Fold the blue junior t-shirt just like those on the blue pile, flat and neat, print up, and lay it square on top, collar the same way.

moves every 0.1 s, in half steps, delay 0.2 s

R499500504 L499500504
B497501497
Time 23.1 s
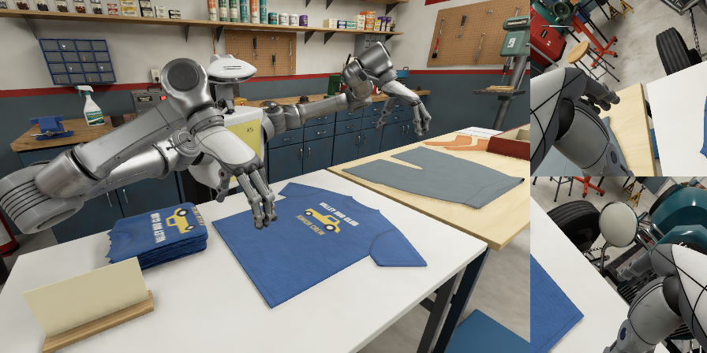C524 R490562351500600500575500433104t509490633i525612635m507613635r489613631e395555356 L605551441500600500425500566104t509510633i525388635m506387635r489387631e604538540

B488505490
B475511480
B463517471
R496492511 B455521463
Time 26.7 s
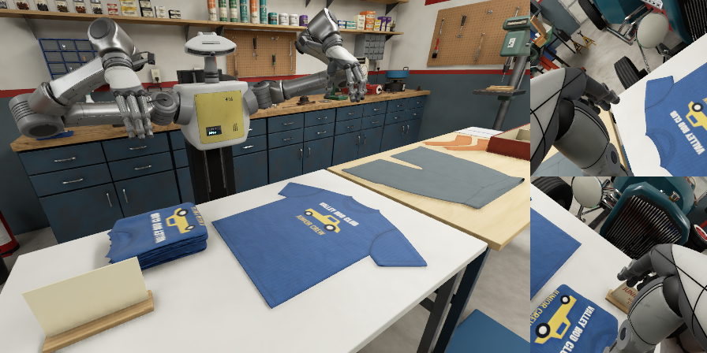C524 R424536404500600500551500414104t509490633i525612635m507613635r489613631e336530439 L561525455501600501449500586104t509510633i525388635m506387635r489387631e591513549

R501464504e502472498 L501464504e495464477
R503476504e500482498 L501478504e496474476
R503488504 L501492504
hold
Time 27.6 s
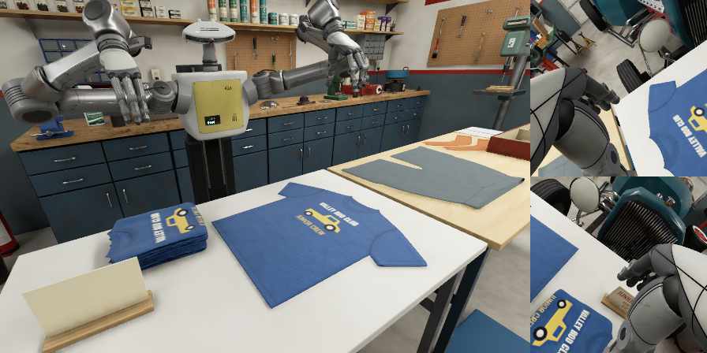C524 R424527404500600500551500414104t509490633i525612635m507613635r489613631e335520439 L561517455501600501449500586104t509510633i525388635m506387635r489387631e591503550

R540518482t501508500i500492500m500492500r500492500 L517528481t501492500i500508500m500508500r500508500
R556526471t502510500i500490500m500490500r500490500 L522542472t501491500i500509500m500510500r500510500
R571534463t502510500i500490500m500489500r500490500 L527554466t502490500i500510500m500511500r500511500
R581540458t502510500i500490500m500489500r500489500 L531562461t502490500i500510500m500511500r500511500
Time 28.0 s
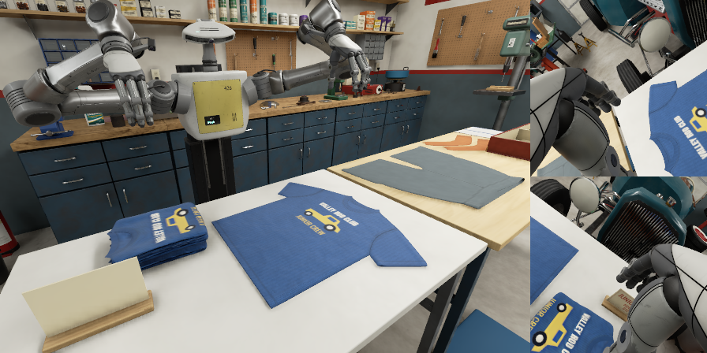C524 R427528403500600500550500414099t509493634i525608636m506609635r489609631e340522435 L562518453501600500449500586099t509506634i525392636m506391635r489390631e591505549

R586548455t502510500i500490500m500489500r500489500 L532568459t502489500i500510500m500511500r500511500
R586550453t502511500i500490500m500489500r500489500 L532570457t502489500i500510500m500511500r500510500
R584552453t502511500i500490500m500489500r500490500 L530570457t502489500i500511500m500511500r500510500
R580554456t500503500i500499500m500499500r500495500 L528570459t500498500i500502500m500501500r500506500
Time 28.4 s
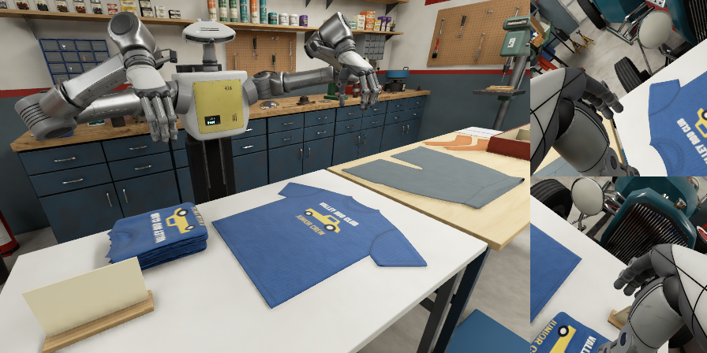C524 R443536394499600501551501414073t511506634i525595636m506595635r489596631e356530425 L568531444500600501449499586073t511494634i525405636m506405635r489404631e592512545

R577556458t501511499i500494499m500497499r500495500 L529570463t500489499i500506499m500503499r500506500
R573554461t500499500i500497500m500497500r500498500 L529568465t500501500i500502500m500503500r500501500
R567554464t500502500i500495500m500495500r500497500 L525568466t500498500i500504500m500505500r500502500e488538459
R561556465t500506500i500496500m500498500e534530497 L524568468t500494500i500504500m500502500e484536462
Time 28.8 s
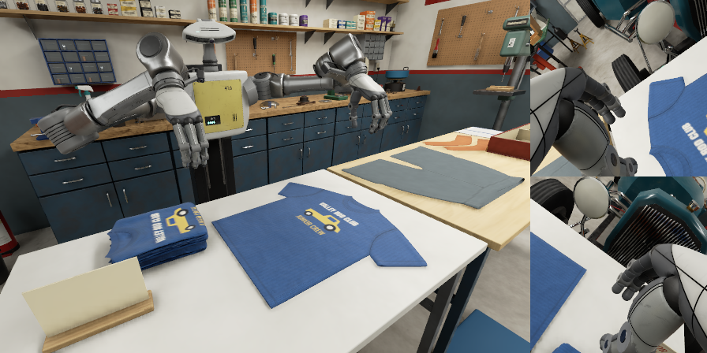C524 R463549382499600501551501414052t513518634i525586635m506586635r489585631e372538419 L575548434500600501449499586052t513483634i525415635m506414635r489416631e591521540

R558556467t501519497i499491498m500496499e550536499 L522566468t501481497i499510498m500503499
R554554470t500500501i500501500m500499500e559538499 L520562473496500501500t500500501i501500500m500501500
R550560472i500503501 L519564477t499506501i500497501
R543560473t498490501 L519564479m500499501
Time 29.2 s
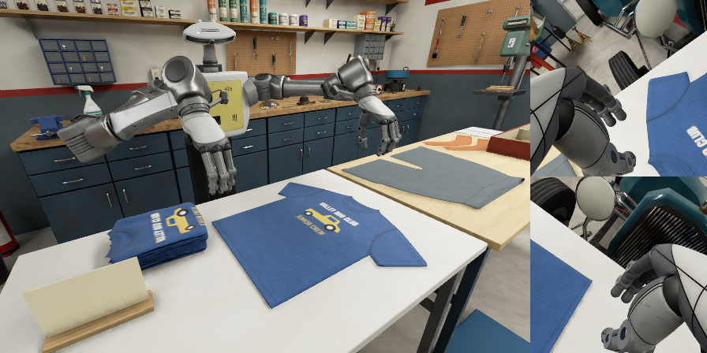C524 R477561373499600501551501414037t515527633i524578635m506581635r489582631e384544418 L581562426500600501449499586037t515473633i524422635m506419635r489418631e590528536

R537560476 L515564480
R531560479 L512562482
R528558482 L510562486
R524560484 L510558488
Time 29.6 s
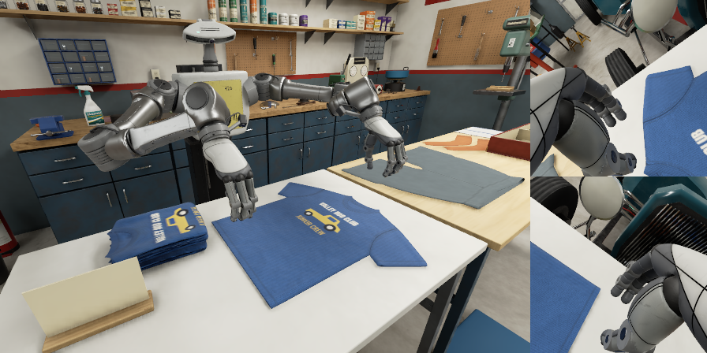C524 R487574367499600501551501414044t514521634i525581636m506581635r489582631e394550418 L585576420500600500449500586044t514479634i525419636m506418635r489418631e588536533

R522562487 L511558490
R521562489 L509556491
R515558490 L507554493
R513554492 L507550495
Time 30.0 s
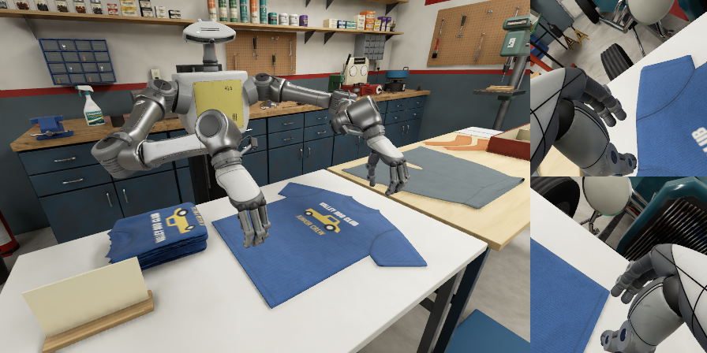C524 R492587363499600501551501414045t514520634i525581636m506581635r489582631e399556420 L587589416500600500449500586045t514479634i524419636m506418636r489418631e585543530

R509548495 L504540497e479520471
R506540499 L502532500e482514472
R502526502 L502522502
R500516502 L500514502
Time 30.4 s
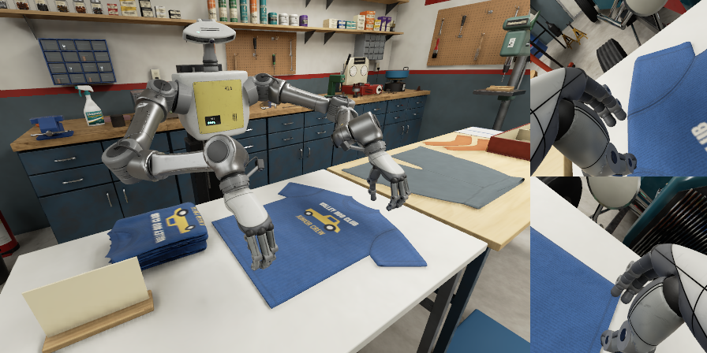C524 R495599360500600501551501414045t514520634i525581636m506581635r489582631e403561422 L588600414500600500449500586045t514479634i524419636m506418636r489418631e583548529

R501508504 L500506502
R501502504
hold
hold
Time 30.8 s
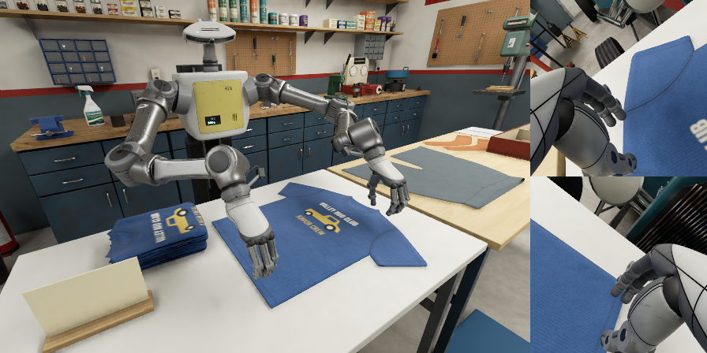C524 R496604360500600500551500414045t514520634i525581636m506581635r489582631e403563423 L588603414500600500449500586045t514479634i524419636m506418636r489418631e583550528

hold
hold
R501498506 L501500506
R501498508 L499500508
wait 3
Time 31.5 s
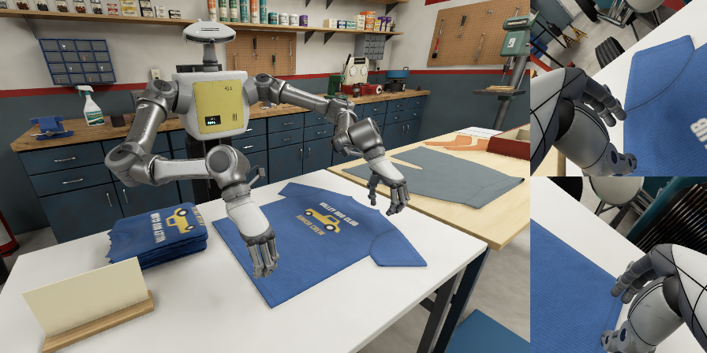C524 R496603360500600500551500414045t514520634i525581636m506581635r489582631e403564423 L589603414500600500449500586045t514479634i524419636m506418636r489418631e583550529

R498502502 L498504502
R499506504 L498506500
R501512504 L496512499
R501514504 L494516499
R501516504 L494518501
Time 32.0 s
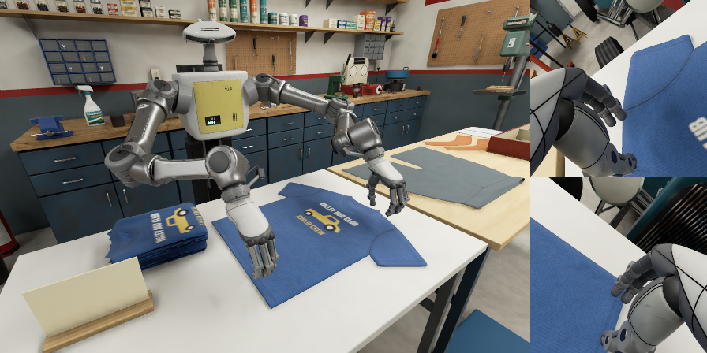C524 R496604360500600500551500414045t514520634i525581636m506581635r489582631e403564423 L588604414500600500449500586045t514479634i524419636m506418636r489418631e583550529

R501518504e508502503 L496518501
R501516504 L498518502
R498514502 L499518504
R501512504 L501514504
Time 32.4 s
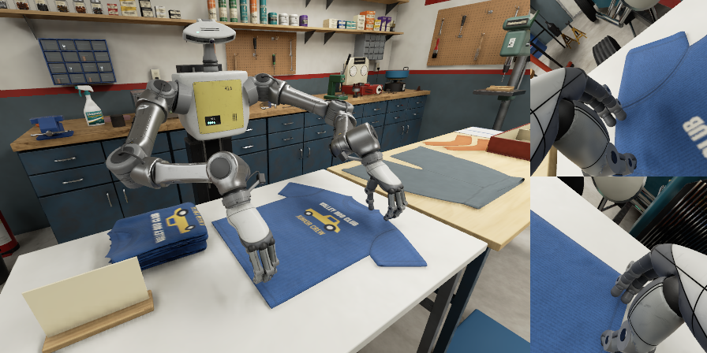C524 R496608360500600500551500414045t514520634i525581636m506581635r489582631e403565423 L587607413500600500449500586045t514479634i524419636m506418636r489418631e582552528

R501508504 L500508502
hold
L501502504
L501500504
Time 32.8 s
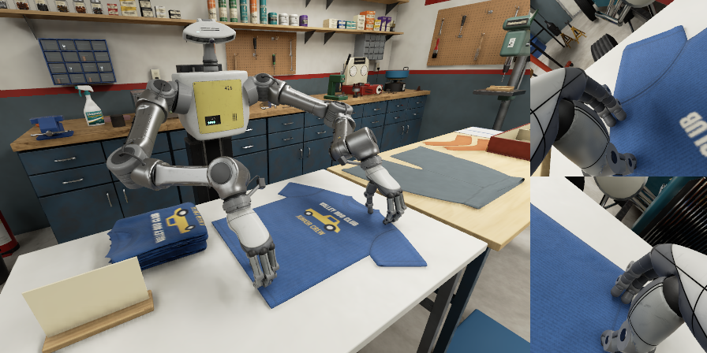C524 R496610360500600500551500414045t514520634i525581636m506581635r489582631e403566424 L587610413500600500449500586045t514479634i524419636m506418636r489418631e581554527

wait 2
R501502504 L501502504
R501506504 L501506504
R501506504 L501506504
R499506504 L501506504
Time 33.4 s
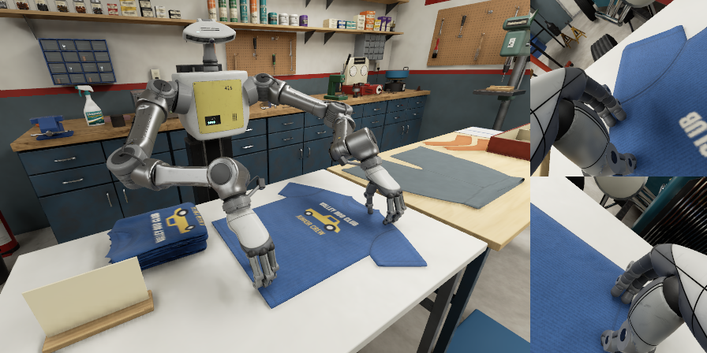C524 R496611360500600500551500414045t514520634i525581636m506581635r489582631e403566424 L587611413500600500449500586045t514479634i524419636m506418636r489418631e581554527

Rm500501500
hold
R500504502i501500499 Lt500501500
hold
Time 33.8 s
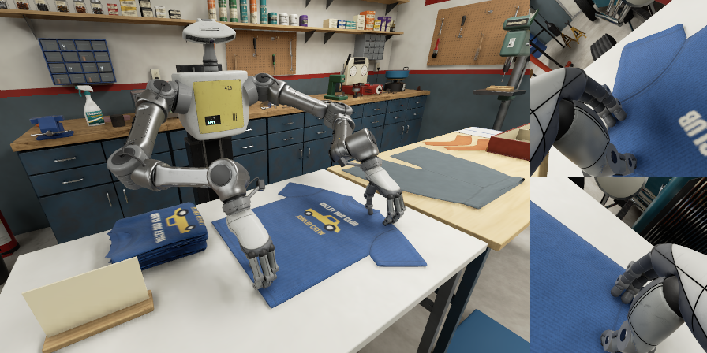C524 R496611360500600500551500414045t514520634i524581636m506581635r489582631e403567424 L587611413500600499449501586045t514479634i524419636m506418635r489418631e581555527

Rt500501501i500498500m500500501r500498500 Lt500498500i501502500m500502500r500501500
R501504504498500500500t500503500i500499500r500496500 Lt500496500m500501500r500505500
Rt501513498i499494499m500497499r500495500 L499504504500500500500t501490498i500505499m500502499r500507500
Rt502524494i499487497m500493498r500495500 L499504504498500498500t501482496i499510498m500505499r500506500
R499504504498500498500t503529492i499484497m500491498 Lt502477494i499514497m500507498r500504500
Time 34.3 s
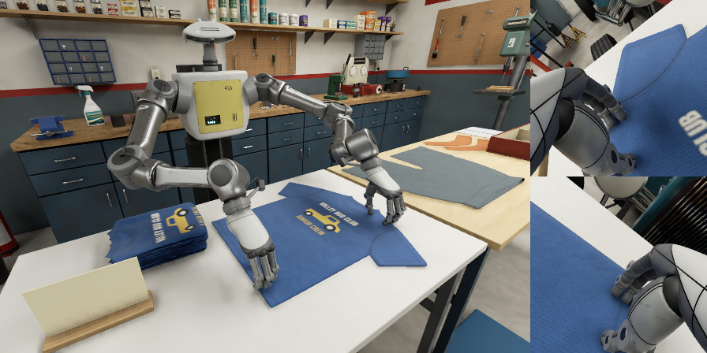C524 R496611360500600499551499414044t514520634i525580635m506581635r489580631e403567424 L587611413500600499449501586042t514478634i525420636m506420635r489419631e581555527

Rt501519494m500493499r500496500 Lt501484496i499510498m500506499r500503500
Rt499505499i500495500m500495500r500495500 L501502504t499495500m500504500r500504500
Rt497494503i500501501m500498501r500494500 Lt498504502i500500501r500505500
Rt497493504r500496500 Lt498505502i500499501r500503500
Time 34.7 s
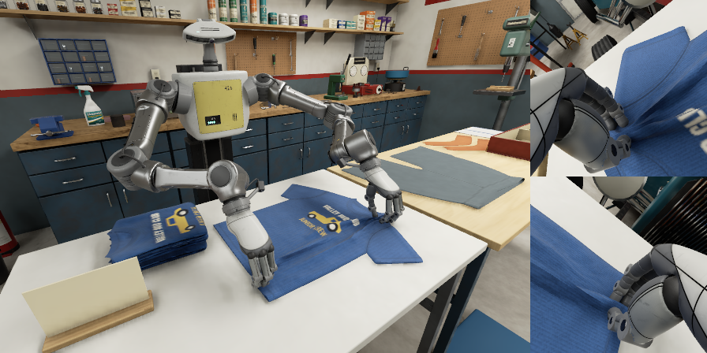C524 R495612360501600498551498414004t519548627i524565632m506572633r489575631e402568424 L587612413501600498449502586011t518457629i524433633m506426634r489426631e581555528

Rt497490504i500504502m500502501r500501500 Lt498508502i500497501m500499501r500499500
Rt497486503i501508502m500504501r500505500 Lt498511502i501494501m500498501r500496500
Rt497486503i501508502m500505502r500506500 Lt498511502i501493501m500498501r500495500
Rt498487502i501507501 Lt498510502i501494501m500498501
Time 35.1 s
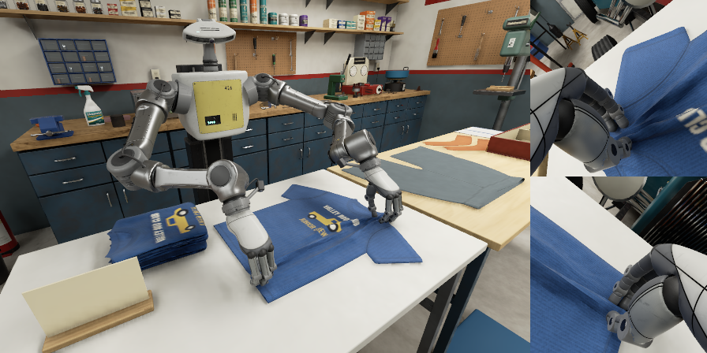C524 R495612360501600498551498414011t517541631i524566633m506570634r489569631e402568424 L587612413501600498449502586016t517462632i524432634m506428634r489430631e581555528

Rt498490502i501505501m500503501 Lt499507502m500498501
Rt499495501i500501500m500499500r500498500 Lt500501501i500501501m500501500r500502500
Rt500502500i500499500r500497500 Lt500494499i500502500r500505500
Rt501509498i499495499m500497499r500494500 Lt501488497i499506499m500504499r500505500
